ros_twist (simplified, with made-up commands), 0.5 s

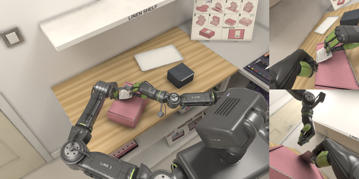R 584 86 903, 63 54 -55, 41 38 83, 0, tips 15 42 123, 20 52 125, 4 52 125, -12 49 121, -27 50 109. L 585 177 916, -4 -7 -100, -91 41 1, 0, tips 14 -42 124, 22 -51 126, 4 -50 125, -12 -51 122, -28 -53 109. Base. Camera -135 352 1846, 60 -23 -77, -42 -90 -6

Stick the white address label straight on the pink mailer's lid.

right_twist: {linear: {x: -0.021, y: -0.020, z: -0.058}, angular: {x: 0.00, y: 0.00, z: 0.00}}
right_gripper: {position: 0.000}
right_thumb: {thumb_x: 0.000, thumb_y: 0.000, thumb_z: 0.000}
right_index: {index_x: 0.000, index_y: 0.000, index_z: 0.000}
right_middle: {middle_x: 0.000, middle_y: 0.000, middle_z: 0.000}
right_ring: {ring_x: 0.000, ring_y: 0.000, ring_z: 0.000}
right_little: {little_x: 0.000, little_y: 0.000, little_z: 0.000}
left_twist: {linear: {x: 0.061, y: -0.114, z: -0.049}, angular: {x: 0.00, y: 0.00, z: 0.00}}
left_gripper: {position: 0.000}
left_thumb: {thumb_x: 0.000, thumb_y: 0.000, thumb_z: 0.000}
left_index: {index_x: 0.000, index_y: 0.000, index_z: 0.000}
left_middle: {middle_x: 0.000, middle_y: 0.000, middle_z: 0.000}
left_ring: {ring_x: 0.000, ring_y: 0.000, ring_z: 0.000}
left_little: {little_x: 0.000, little_y: 0.000, little_z: 0.000}
cmd_vel: {linear: {x: 0.000, y: 0.000}, angular: {z: 0.000}}
